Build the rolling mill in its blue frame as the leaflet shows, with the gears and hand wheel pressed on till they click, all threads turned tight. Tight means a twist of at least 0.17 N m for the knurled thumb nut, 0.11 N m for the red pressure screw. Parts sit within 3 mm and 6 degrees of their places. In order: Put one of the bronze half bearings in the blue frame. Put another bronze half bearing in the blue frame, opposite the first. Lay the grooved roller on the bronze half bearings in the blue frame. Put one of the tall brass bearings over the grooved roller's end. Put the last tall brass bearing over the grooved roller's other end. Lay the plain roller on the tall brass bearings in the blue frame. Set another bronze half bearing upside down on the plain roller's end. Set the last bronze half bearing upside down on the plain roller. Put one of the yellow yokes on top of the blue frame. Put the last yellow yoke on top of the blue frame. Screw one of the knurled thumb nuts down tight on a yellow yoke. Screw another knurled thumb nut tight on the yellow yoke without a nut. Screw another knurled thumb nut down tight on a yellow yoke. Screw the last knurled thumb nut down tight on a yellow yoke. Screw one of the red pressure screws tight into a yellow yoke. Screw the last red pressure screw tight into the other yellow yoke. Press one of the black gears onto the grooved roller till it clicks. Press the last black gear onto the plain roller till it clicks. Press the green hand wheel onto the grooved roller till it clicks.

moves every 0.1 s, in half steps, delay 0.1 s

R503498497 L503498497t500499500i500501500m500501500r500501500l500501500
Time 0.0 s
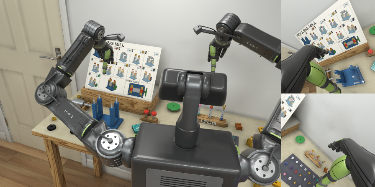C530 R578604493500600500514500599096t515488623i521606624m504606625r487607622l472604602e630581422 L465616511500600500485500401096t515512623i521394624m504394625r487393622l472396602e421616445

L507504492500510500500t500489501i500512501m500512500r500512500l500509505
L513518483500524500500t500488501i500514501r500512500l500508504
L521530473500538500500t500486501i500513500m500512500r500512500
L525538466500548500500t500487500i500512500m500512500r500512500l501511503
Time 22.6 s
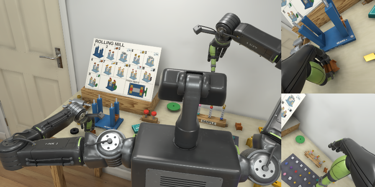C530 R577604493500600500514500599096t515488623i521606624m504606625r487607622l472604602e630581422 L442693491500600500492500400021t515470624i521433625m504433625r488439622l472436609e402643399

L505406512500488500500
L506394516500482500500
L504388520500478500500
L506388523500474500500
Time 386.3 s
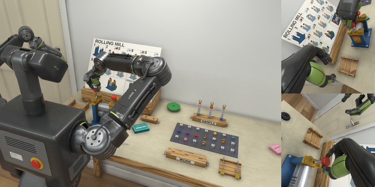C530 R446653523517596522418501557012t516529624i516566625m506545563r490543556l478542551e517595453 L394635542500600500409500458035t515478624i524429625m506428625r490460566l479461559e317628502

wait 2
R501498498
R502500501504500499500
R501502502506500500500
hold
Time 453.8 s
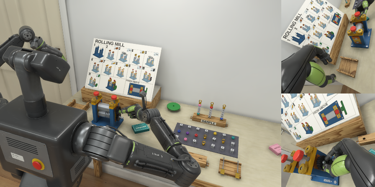C530 R479677512409532527535526590001t513535624i516557625m506544575r490540566l479539560e542669407 L395635541500600500409500458035t515478624i524429625m506428625r490460566l479461559e317629502

hold
Rt508499501i498510503
hold
Rt509499501
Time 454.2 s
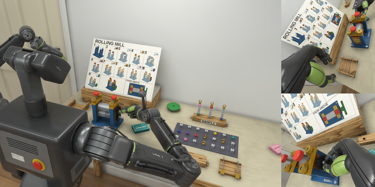C530 R479677512409532527535526590001t513535624i516557625m506544575r490540566l479539560e542669408 L395635541500600500409500458035t515478624i524429625m506428625r490460566l479461559e317629502

R464500508t509494501i497517502
R477500501t510482500i498530500
R495496494501498504500t511479499i498534499
R517478486t510476500i499532499
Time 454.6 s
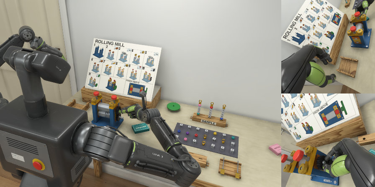C530 R479677512409532526535526590004t514534624i516561625m506544575r490540566l479539560e542669408 L395635541500600500409500458035t515478624i524429625m506428625r490460566l479461559e316629502

R535458479t505483500i500503499
R546446478t495500501i501488501
R539442482t493507501i501486501
R526440489t494507500i500491500
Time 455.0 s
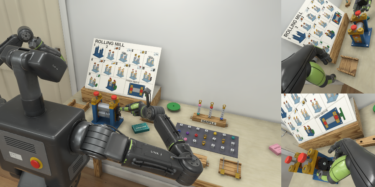C530 R484670509408530526534526590037t521512624i515583625m506543575r490540566l479539560e544663402 L393635542500600500409500458035t515478624i524429625m506428625r490460566l479461559e317629502

R514448494t497504500
R505468497e506482500
R501486498
hold
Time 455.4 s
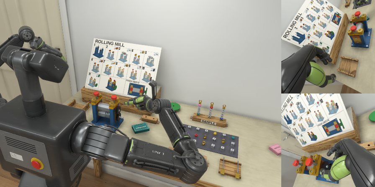C530 R488660507408530526534526590025t515519624i515575625m506543574r490540566l479539560e546658401 L394635542500600500409500458035t515478624i524429625m506428625r490460566l479461559e317629502

hold
R510496488500494485500t500493500i500507500
R522494482501488469500t500481500i500519500
R534492479501484456500t500475500i500524501
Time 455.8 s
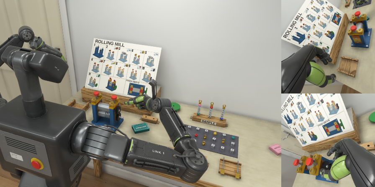C530 R489660506409534524534525591027t515518625i515576625m506543574r490540566l479539560e547657401 L394635542500600500409500458035t515478624i524429625m506428625r490460566l479461559e317629502

R541492483501480448500i500518500
R551490498501478442500
R557490517502476438500
R564492536500476437500
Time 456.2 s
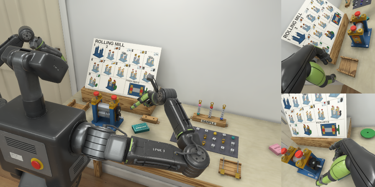C530 R499660504425565514528512595064t515493625i515601625m506543575r490540566l479539560e548653404 L394635541500600500409500458035t515478624i524429625m506428625r490460566l479461559e317629502

R571492550500476437500
R574494560500476437500
R574496566502476438500
R575500570501478440500
